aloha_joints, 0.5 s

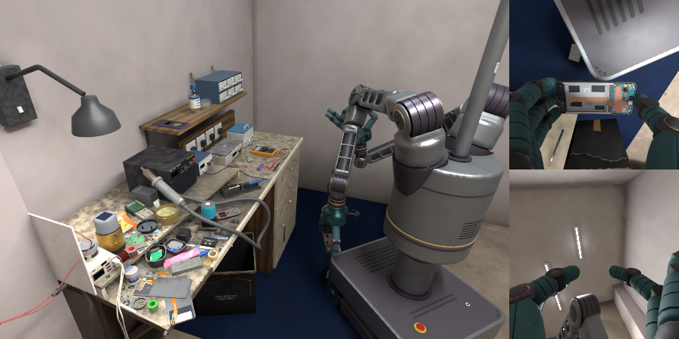R joints 43 108 44 69 66 113 1, 686 -114 975, 13 16 98, 63 75 -21, 58, tips 0 -44 218, 37 159 211, 0 42 221, -37 165 206. L joints -18 100 -40 123 -31 -42 21, 318 252 396, 1 0 -100, -90 43 -1, 160, tips 0 97 232, 37 -90 235, 0 -91 234, -37 -89 235. Torso joints 22. Camera -701 1115 1503, 81 -34 -47, -39 -92 -1
[-0.322, 1.750, -0.693, 2.155, -0.544, -0.740, 0.365, 0.79, 0.000, 0.097, 0.232, 0.037, -0.090, 0.235, 0.000, -0.091, 0.234, -0.037, -0.089, 0.235, 0.755, 1.882, 0.772, 1.201, 1.155, 1.969, 0.026, 0.29, 0.000, -0.044, 0.218, 0.037, 0.159, 0.211, 0.000, 0.042, 0.221, -0.037, 0.165, 0.206, 0.022]

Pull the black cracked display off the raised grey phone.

[-0.199, 1.495, -0.686, 2.254, -0.600, -0.633, 0.570, 0.72, 0.000, 0.068, 0.234, 0.037, -0.075, 0.236, 0.000, -0.075, 0.236, -0.037, -0.074, 0.236, 0.754, 1.884, 0.772, 1.198, 1.155, 1.971, 0.027, 0.29, 0.000, -0.044, 0.218, 0.037, 0.166, 0.205, 0.000, 0.042, 0.221, -0.037, 0.164, 0.207, 0.023]
